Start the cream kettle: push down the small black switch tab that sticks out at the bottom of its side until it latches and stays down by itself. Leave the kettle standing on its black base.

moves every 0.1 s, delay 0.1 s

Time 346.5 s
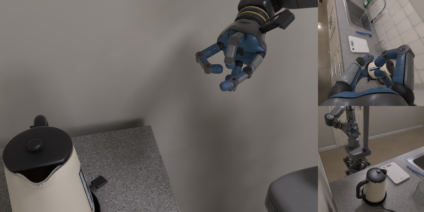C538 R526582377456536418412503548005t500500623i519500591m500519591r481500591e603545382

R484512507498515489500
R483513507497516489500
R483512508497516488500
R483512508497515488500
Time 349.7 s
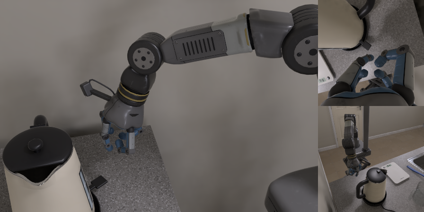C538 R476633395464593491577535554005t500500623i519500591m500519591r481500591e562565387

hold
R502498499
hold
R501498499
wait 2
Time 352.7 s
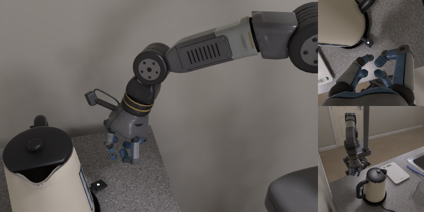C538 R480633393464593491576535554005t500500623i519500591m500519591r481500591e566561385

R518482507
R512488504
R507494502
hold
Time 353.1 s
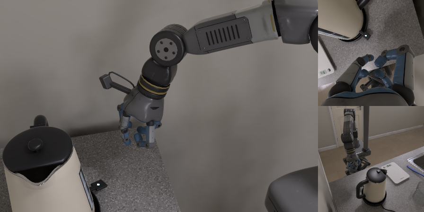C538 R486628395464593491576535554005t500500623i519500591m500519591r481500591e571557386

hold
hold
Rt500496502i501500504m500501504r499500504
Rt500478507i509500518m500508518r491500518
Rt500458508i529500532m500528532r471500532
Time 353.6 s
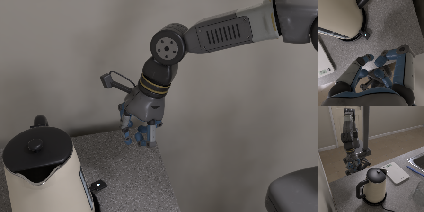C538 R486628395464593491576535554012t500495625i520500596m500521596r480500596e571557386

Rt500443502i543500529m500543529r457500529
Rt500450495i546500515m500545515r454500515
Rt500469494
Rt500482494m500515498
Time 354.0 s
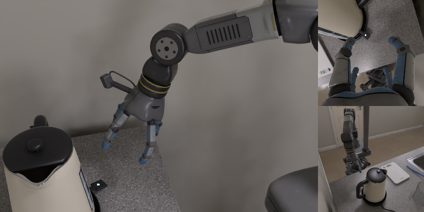C538 R486628395464593491576535554117t500436626i567500624m500567624r433500624e571557386

Rm500506499
hold
hold
hold
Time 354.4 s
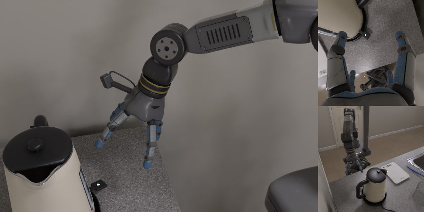C538 R486628395464593491576535554126t500428623i572500623m500573623r428500623e571557386

hold
hold
hold
hold
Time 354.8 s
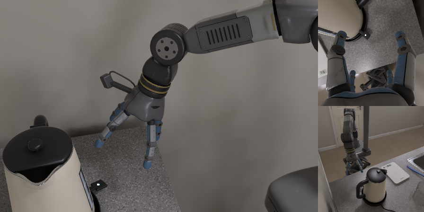C538 R486628395464593491576535554126t500427623i572500623m500573623r428500623e571557386

hold
hold
hold
hold
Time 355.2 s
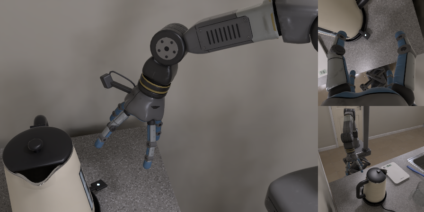C538 R486628395464593491576535554126t500427623i572500623m500573623r428500623e571557386

done
